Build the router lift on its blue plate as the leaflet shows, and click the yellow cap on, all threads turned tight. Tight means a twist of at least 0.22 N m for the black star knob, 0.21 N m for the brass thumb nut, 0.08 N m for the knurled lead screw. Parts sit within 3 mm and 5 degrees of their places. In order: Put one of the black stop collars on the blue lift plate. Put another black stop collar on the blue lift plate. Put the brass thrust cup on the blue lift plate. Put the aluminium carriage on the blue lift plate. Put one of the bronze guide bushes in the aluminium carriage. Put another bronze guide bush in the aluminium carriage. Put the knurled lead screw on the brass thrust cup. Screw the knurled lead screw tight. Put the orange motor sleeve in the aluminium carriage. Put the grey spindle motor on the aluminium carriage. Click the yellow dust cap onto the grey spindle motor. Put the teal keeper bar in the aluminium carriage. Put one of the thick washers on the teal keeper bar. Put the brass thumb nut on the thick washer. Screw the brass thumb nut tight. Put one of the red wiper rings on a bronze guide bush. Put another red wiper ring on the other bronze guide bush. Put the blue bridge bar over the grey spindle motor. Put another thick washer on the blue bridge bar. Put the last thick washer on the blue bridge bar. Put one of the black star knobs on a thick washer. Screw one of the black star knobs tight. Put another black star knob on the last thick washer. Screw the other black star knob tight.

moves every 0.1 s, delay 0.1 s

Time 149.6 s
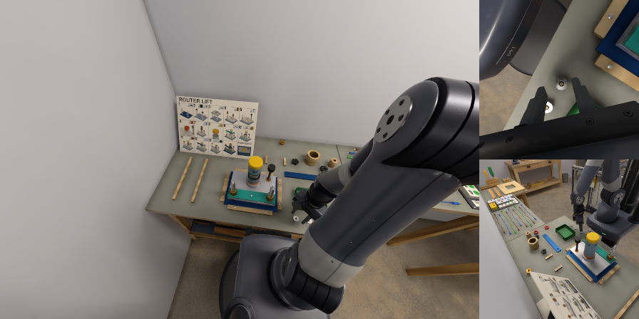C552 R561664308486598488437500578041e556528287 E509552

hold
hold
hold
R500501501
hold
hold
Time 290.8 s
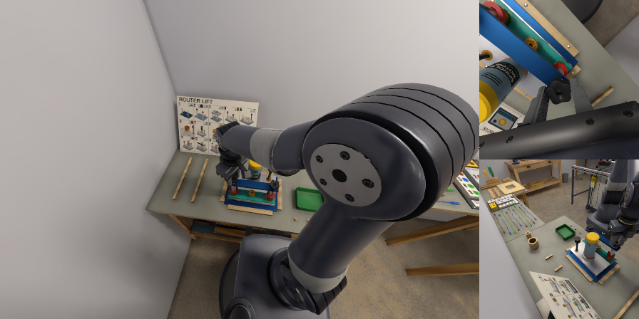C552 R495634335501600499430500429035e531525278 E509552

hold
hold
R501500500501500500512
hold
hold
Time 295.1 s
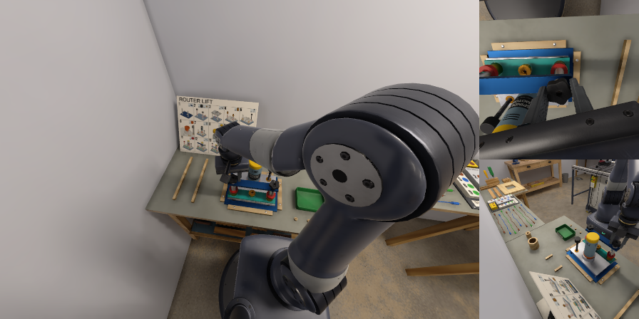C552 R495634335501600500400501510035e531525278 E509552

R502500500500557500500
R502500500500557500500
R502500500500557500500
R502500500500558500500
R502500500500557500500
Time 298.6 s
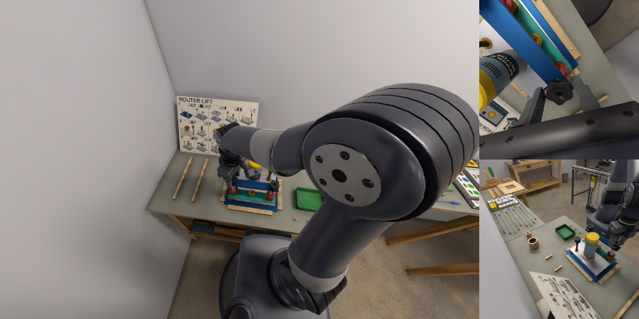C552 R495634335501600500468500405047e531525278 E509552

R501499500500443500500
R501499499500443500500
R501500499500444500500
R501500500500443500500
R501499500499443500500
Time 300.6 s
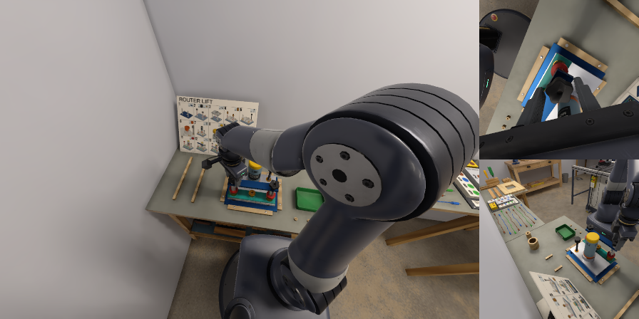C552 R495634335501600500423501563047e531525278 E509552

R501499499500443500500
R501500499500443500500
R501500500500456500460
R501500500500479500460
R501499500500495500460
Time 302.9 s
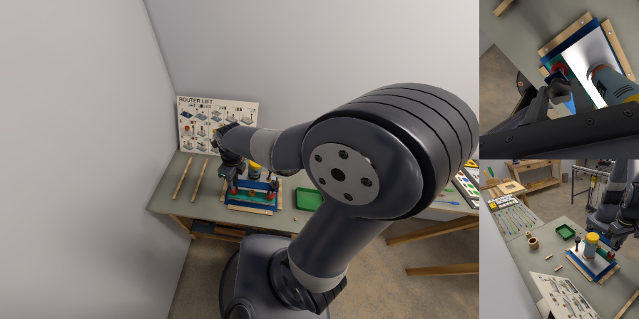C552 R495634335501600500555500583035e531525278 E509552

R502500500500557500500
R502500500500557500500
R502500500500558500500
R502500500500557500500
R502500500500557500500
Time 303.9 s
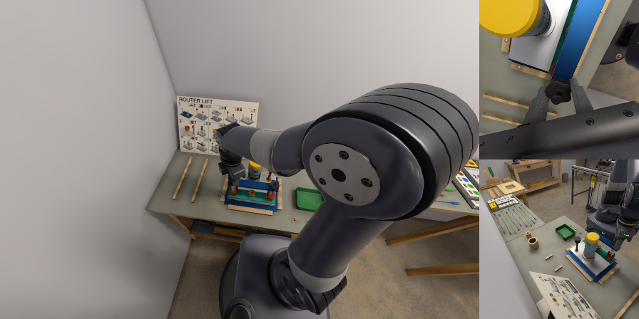C552 R495635335501600500526500404035e531525278 E509552

R502500500500557500500
R502500500500557500500
R502500500500553500500
R502500500500533500500
R502500500500512500500
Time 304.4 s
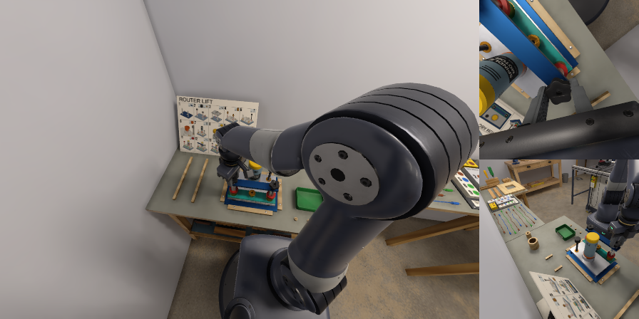C552 R495635335501600500437501422035e531525278 E509552

hold
hold
R502500499500500500512
hold
hold
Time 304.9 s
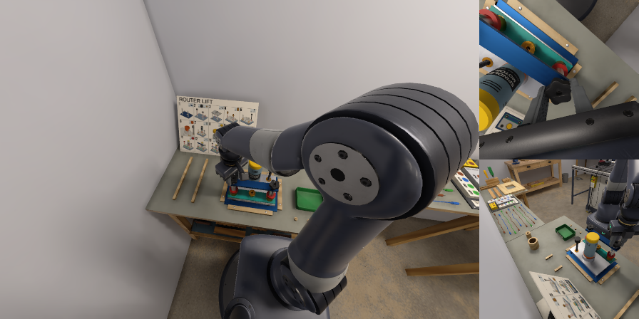C552 R495635335501600500429501430037e531525278 E509552

R501499500
R500499500500495500500
R500499500500475500500
R501500500500454500500
R501500500500446500500
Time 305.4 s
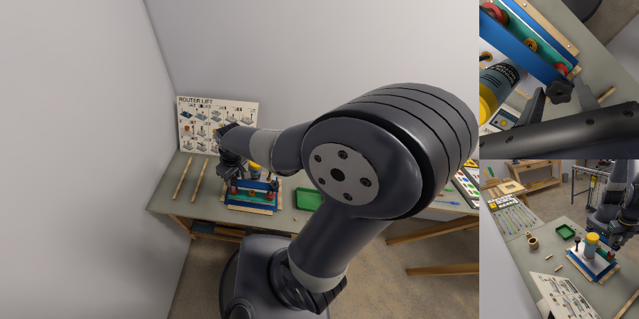C552 R495635335501600500449501414047e531525278 E509552

R501500499500443500500
R501499499500443500500
R501499499500443500500
R501499500500443500500
R501500500499443500500
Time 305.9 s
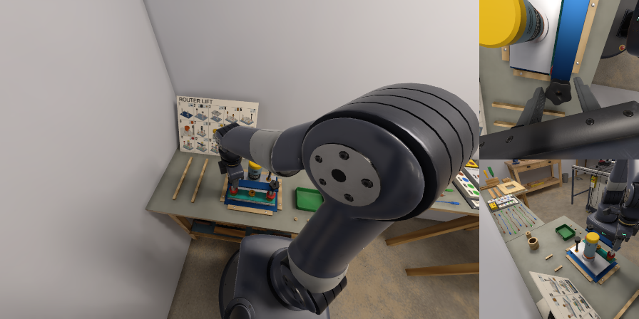C552 R495635335501600500552500414047e531525278 E509552

R501500500499443500500
R501500500500443500500
R501499499500443500500
R501499499500443500500
R500500500500444500500
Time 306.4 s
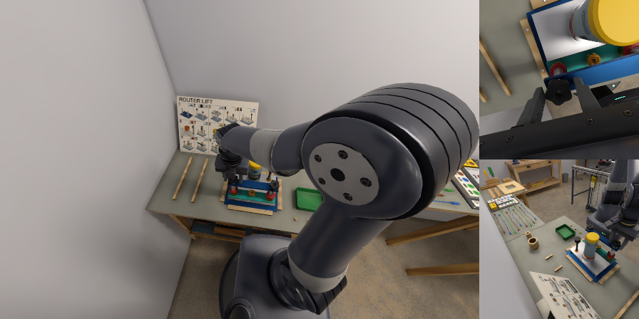C552 R495635335501600500600499496047e531525278 E509552

R501500500500443500500
R501499500500443500500
R501499499500443500500
R501500499500444500500
R501500500500443500500
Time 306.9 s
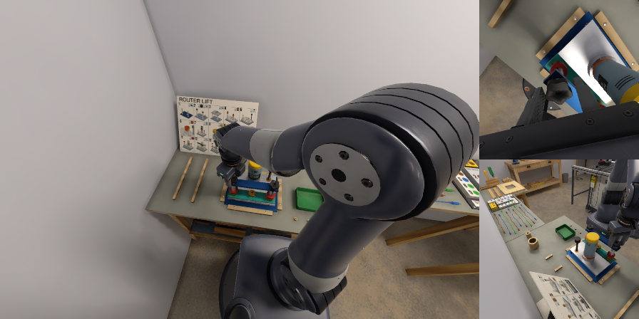C552 R495635335501600500540499592047e531525278 E509552

R501499500500443500500
R501499499500443500500
R501500499500444500500
R501500500500443500500
R500500500500443500500
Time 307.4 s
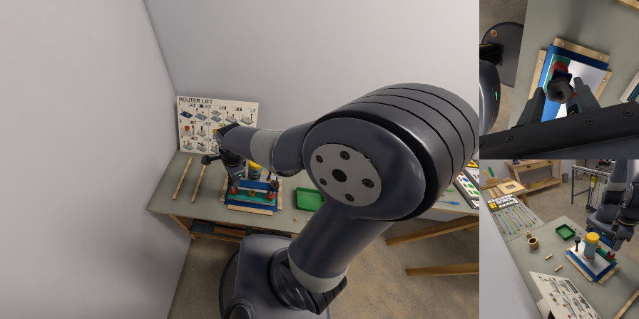C552 R495635335501600500438501579047e531525278 E509552

R500499500500443500500
R501499499500443500500
R501500499500447500460
R501500500500467500460
R501499500500489500460
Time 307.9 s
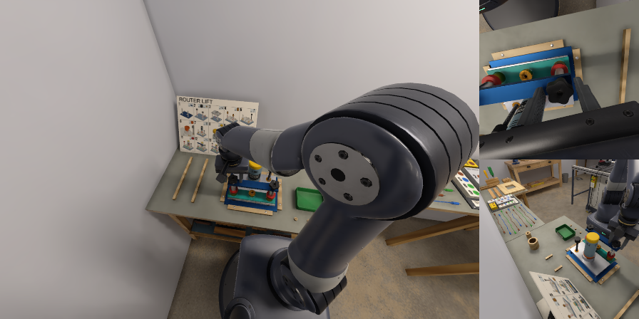C552 R495635335501600500400501495045e531525278 E509552

R501499500500498500464
hold
hold
R502499500500525500500
R502499500500549500500
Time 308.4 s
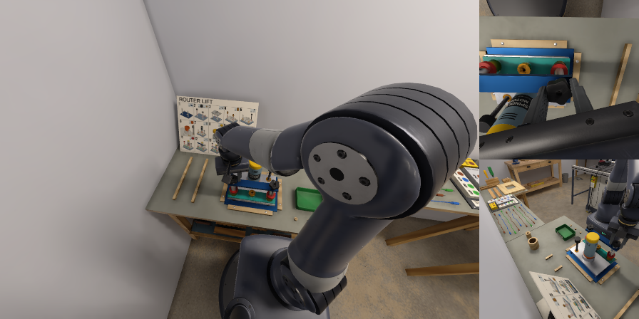C552 R495635335501600500401501489035e531525278 E509552

R502499500500556500500
R501499500500558500500
R501499500500559500500
R502499500500557500500
R502499500500557500500
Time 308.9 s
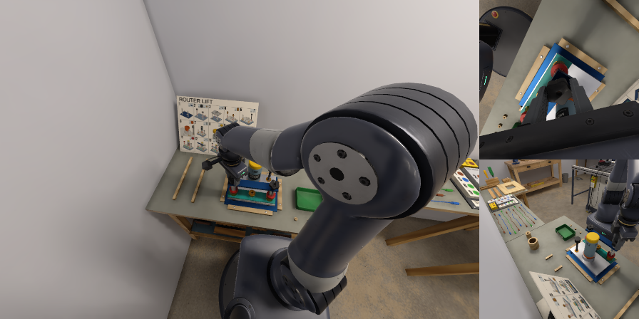C552 R495635335501600500453501588035e531525278 E509552

R502499500500557500500
R502499500500557500500
R502499500500557500500
R502499500500557500500
R502499500500557500500
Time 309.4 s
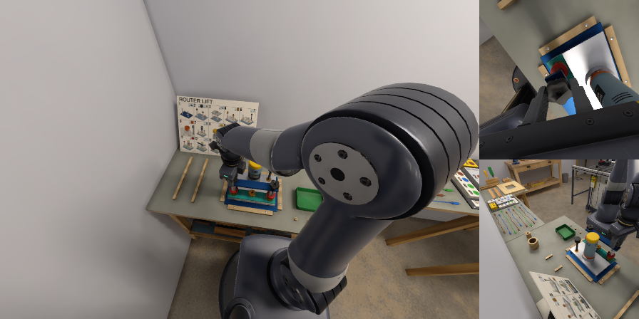C552 R495635335501600500555500583035e531525278 E509552

R502499500500557500500
R502499500500557500500
R502499500500557500500
R502499500500557500500
R502499500500557500500
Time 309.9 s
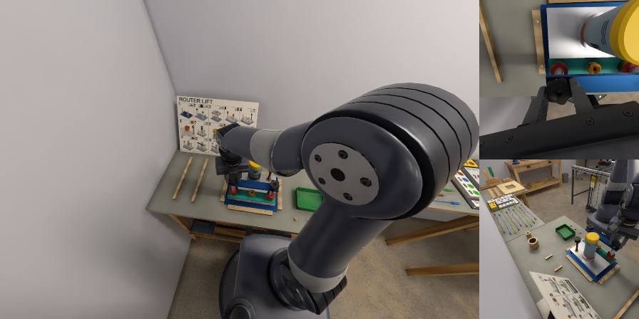C552 R495635335501600500599499489035e531525278 E509552

R502499500500557500500
R502499500500558500500
R502499500500557500500
R502499500500557500500
R502499500500557500500
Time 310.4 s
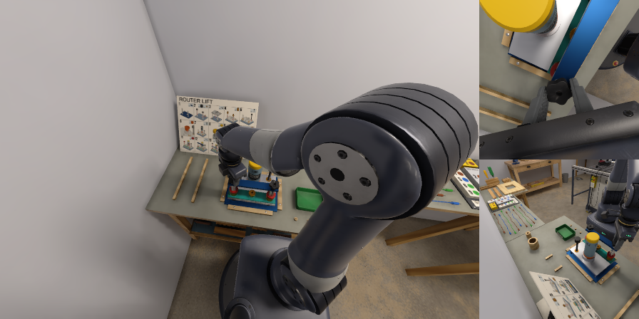C552 R495635335501600500547500411035e531525278 E509552

R502499500500557500500
R502499500500557500500
R502499500500557500500
R502499500500553500500
R502499500500532500500
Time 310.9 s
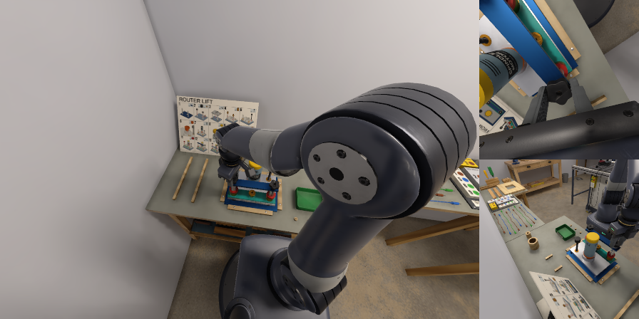C552 R495635335501600500437501423035e531525278 E509552

R502499500500512500500
hold
hold
R502499500500499500512
hold
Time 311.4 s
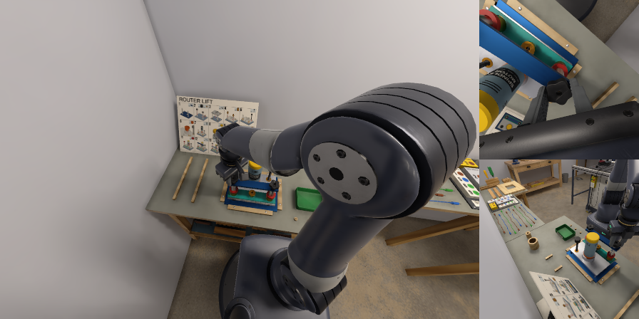C552 R495635335501600500429501430040e531525278 E509552

hold
R500500499
R500500499500496500500
R501500499500477500500
R501500499500457500500
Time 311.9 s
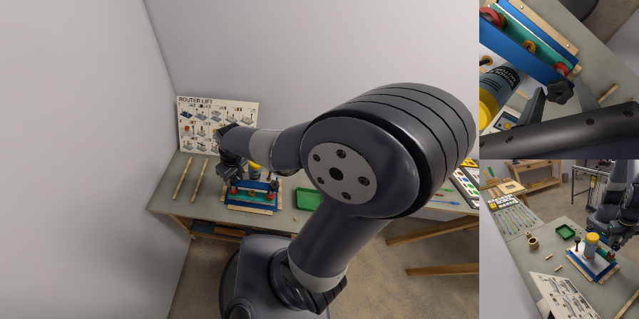C552 R495635335501600500440501420047e531525278 E509552

R501499500500448500500
R501499500500448500500
R501499500500447501500
R501500499500447500500
R501500499500446500500
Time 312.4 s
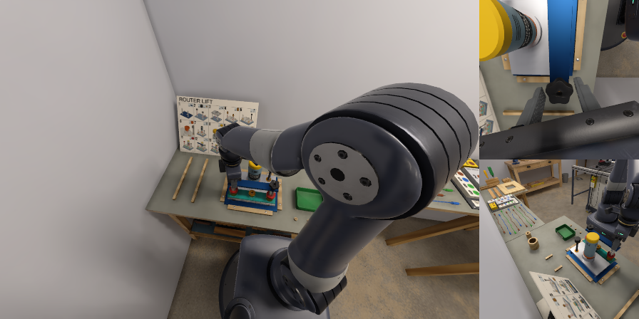C552 R495635335501600500525500403047e531525278 E509552

R501500500500446500500
R501499500500447500500
R501499499500447500500
R501499499500446500500
R501500500500447500500
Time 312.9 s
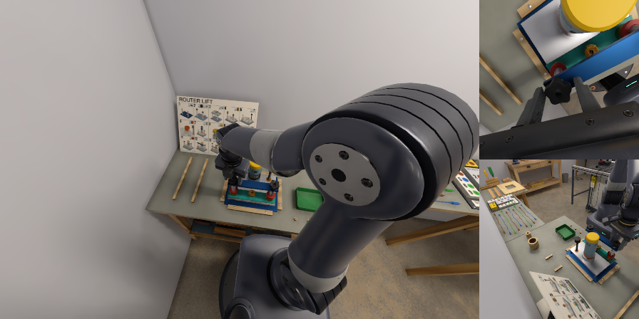C552 R495635335501600500598499481047e531525278 E509552

R501500500500447500500
R501500500500446500500
R501499499500447500500
R500499499500447500500
R500500500500447500500
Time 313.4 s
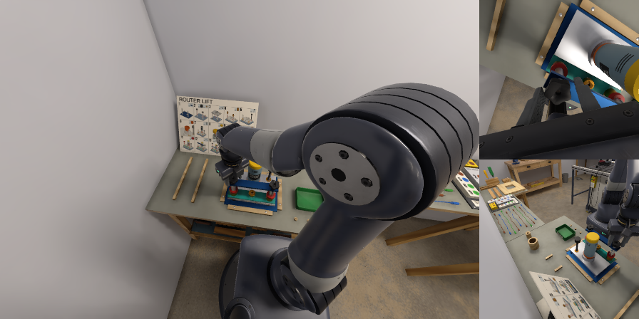C552 R495635335500600500567500574047e531525278 E509552

R501500500500447499500
R501499500500447500500
R501499499500447500500
R501500500500447500500
R501500500500446500500
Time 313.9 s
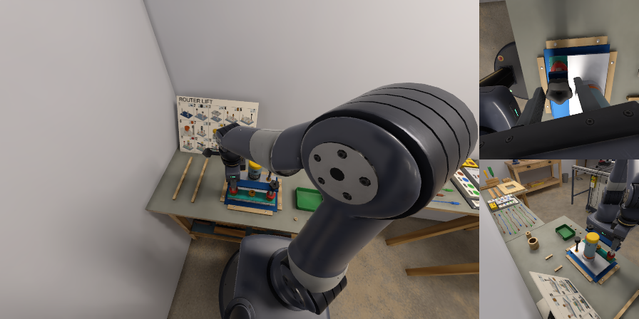C552 R495635335501600500473501596047e531525278 E509552

R501500500500446500500
R501499499500446500500
R501499499500446500500
R501499500500447500500
R501500500500447501500
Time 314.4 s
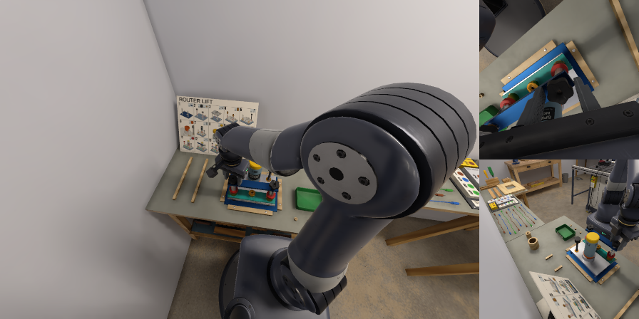C552 R495635335501600500404501528047e531525278 E509552

R501500499500450501460
R501499499500469500460
R501499500500490500460
R501500500500499500463
hold
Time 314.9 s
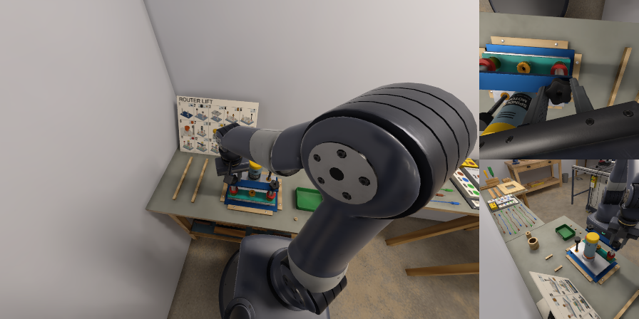C552 R495635335501600499402501480035e531525278 E509552

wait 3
R501500500500524500500
R501500500500547500500
R502500500500556500500
R502500500500556500500
R502500500500556500500
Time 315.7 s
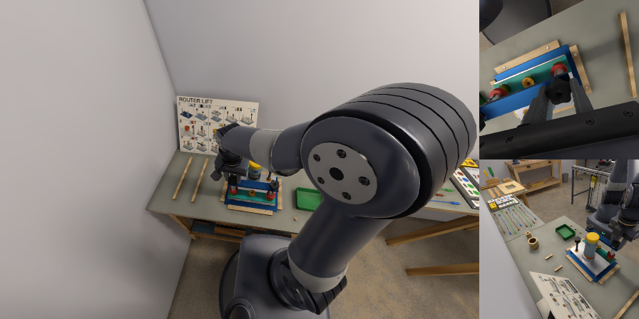C552 R495635335501600499411501546035e531525278 E509552

R502500500500556500500
R502500500500556500500
R502500500500556500500
R502500500500556500500
R502500500500557499500
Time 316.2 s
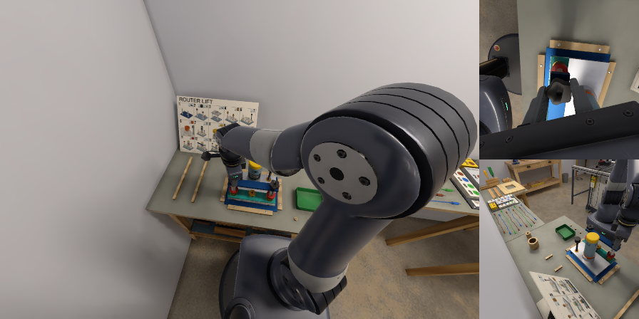C552 R495635335500600500497500600035e531525278 E509552

R502500500500557499500
R502500499500557500500
R502500499500556500500
R502500499500556500500
R502500499500556500500
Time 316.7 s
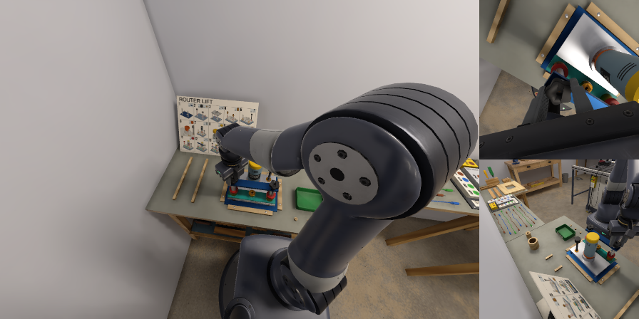C552 R495635335501600500586499550035e531525278 E509552

R502500499500556500500
R502500499500557500500
R502500499500557500500
R502500499499556500500
R501500499499556500500
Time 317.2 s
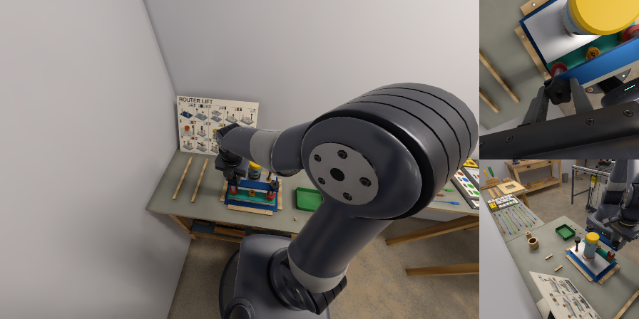C552 R495635335501600500586499448035e531525278 E509552

R501500499500556500500
R501500499500556500500
R501500499500556500500
R501500499500553500500
R501500500500534500500
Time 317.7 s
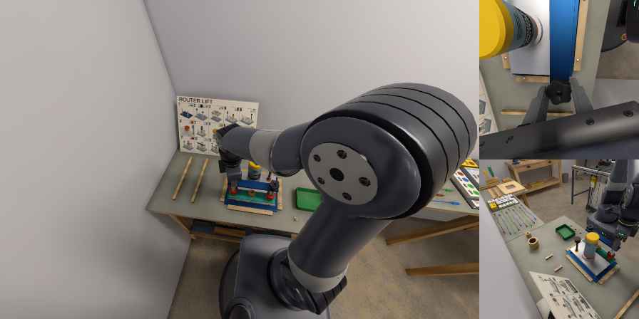C552 R495635335501600500507500400035e531525278 E509552

R501500500500514500500
hold
hold
R501500500500503501512
hold
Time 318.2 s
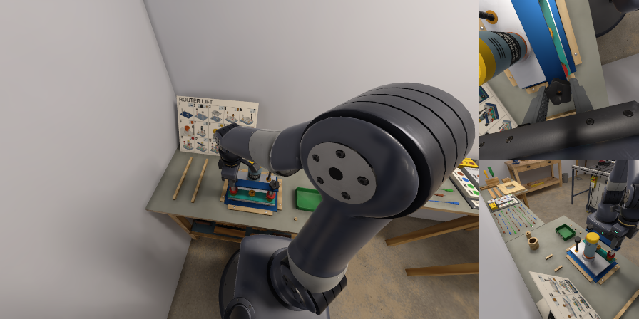C552 R495635335501600500480500402035e530525278 E509552

hold
hold
hold
hold
R500483499
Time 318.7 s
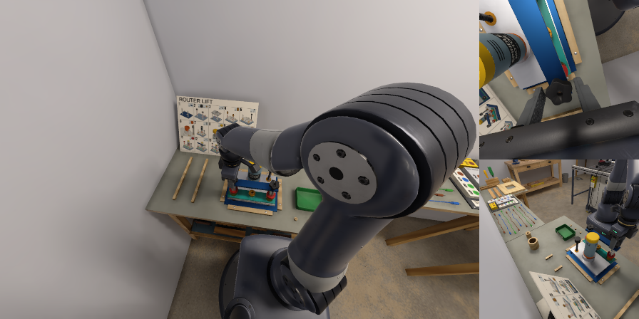C552 R495635335501600500477500403047e531525278 E509552

R497465500500500500523
R485455502
R472452504
R468461505
R472474504
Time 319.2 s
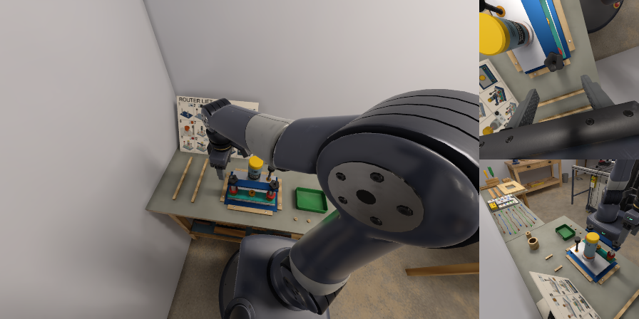C552 R485613336501600500477500403070e532524274 E509552

R483487502
hold
hold
hold
hold
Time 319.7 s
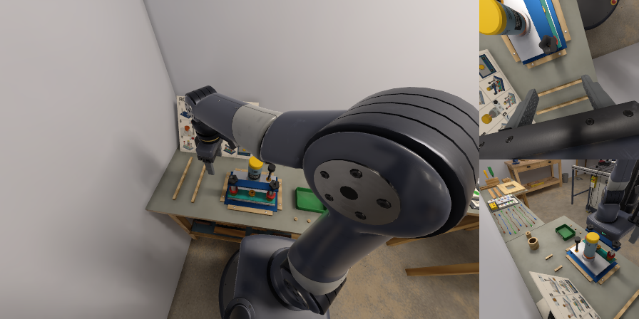C552 R480610337501600500477500403070e530525275 E509552

hold
hold
hold
hold
hold
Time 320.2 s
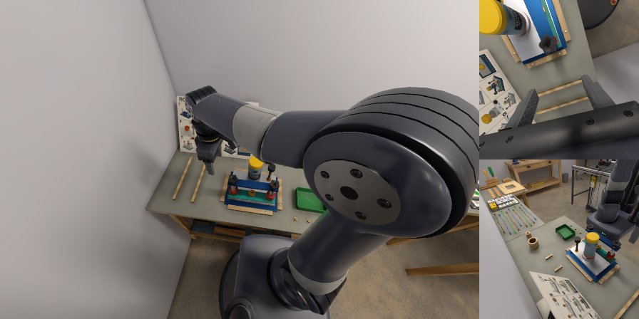C552 R480610337501600500477500403070e530525275 E509552

hold
hold
hold
hold
hold
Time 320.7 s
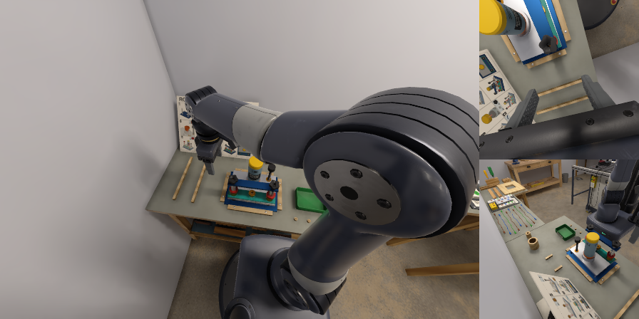C552 R480610337501600500477500403070e530525275 E509552

done
